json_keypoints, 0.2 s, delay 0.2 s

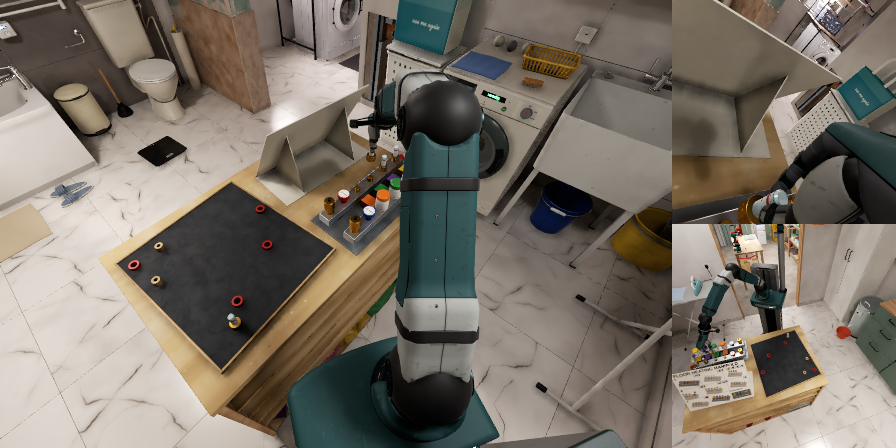R 703 -196 195, 0 1 -100, 95 -32 0, 4, tips 16 33 124, 16 58 126, 7 45 62. Base. Head -18 52. Camera 12 149 778, 59 -19 -79, -31 -95 0
{"arm": {"points": [703.3, -197.2, 315.2, 692.0, -192.6, 195.3, 714.4, -200.2, 195.2], "thumb": [15.6, 32.6, 124.3], "index": [16.5, 57.7, 125.5], "middle": [6.6, 45.0, 62.3]}, "base": [0.0, 0.0, 0.000], "head": [-0.317, 0.904]}

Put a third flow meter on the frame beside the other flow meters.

{"arm": {"points": [703.4, -202.7, 247.2, 694.4, -199.2, 127.2, 713.3, -205.6, 127.2], "thumb": [18.2, 48.7, 119.3], "index": [18.7, 42.4, 119.8], "middle": [6.6, 45.0, 62.2]}}
